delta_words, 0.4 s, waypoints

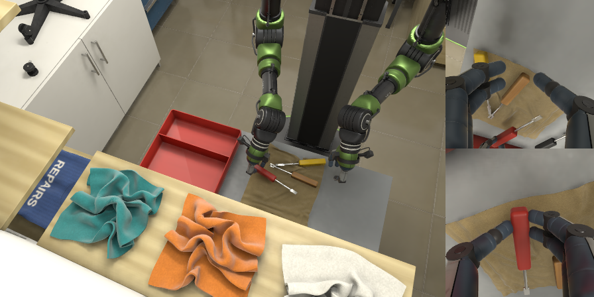R 41 1121 532, 0 100 0, 60 0 80, 16, tips 0 -16 145, 12 17 147, -12 17 146. L 310 1083 490, -8 100 3, 1 3 -100, 33, tips 0 25 145, 12 -25 146, -12 -25 146. Base. Camera 1183, -7 88 48, 100 8 0

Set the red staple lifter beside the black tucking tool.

R left 73 up 5 near 90 ccw 4 close 14t500522490i500479491m500480491 L left 27 down 20 away 52 tipnear 1 cw 1 tipright 3 open 3t500502500i500498500m500499500 B500500500
